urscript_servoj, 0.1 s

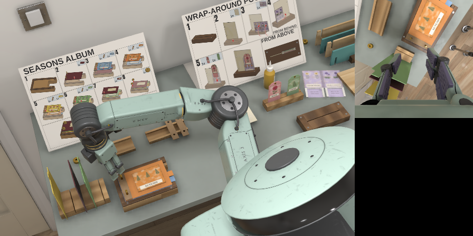R joints 21 108 -77 101 -78 102 149, 659 238 174, 12 -8 -99, -92 -40 -8, 55. Torso joints 618. Base. Camera -224 288 1337, 62 -19 -76, -39 -92 -9
servoj([0.3654, 1.8810, -1.3519, 1.7631, -1.3527, 1.7851, 2.6023])
rq_move(138)
set_torso([0.618])
set_base([0.000, 0.000, 0.0000])

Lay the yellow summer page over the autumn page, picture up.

servoj([0.3016, 1.9068, -1.3578, 1.7388, -1.3764, 1.8051, 2.4766])
rq_move(220)
set_torso([0.619])
